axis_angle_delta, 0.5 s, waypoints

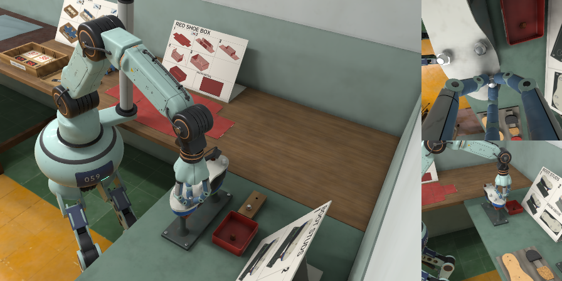R 522 113 172, 0 0 -100, 93 -38 0, 11, tips 0 -14 146, 13 5 146, -10 8 146. Camera 1125 -283 915, -64 48 -60, 57 82 5

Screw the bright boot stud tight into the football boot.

position: 0.0 0.1 0.8; rotation: 0.00 -0.21 -0.98 0.4; gripper: 2.2; thumb: 0.0 -0.6 0.1; index: 0.5 0.3 0.1; middle: -0.4 0.2 0.0
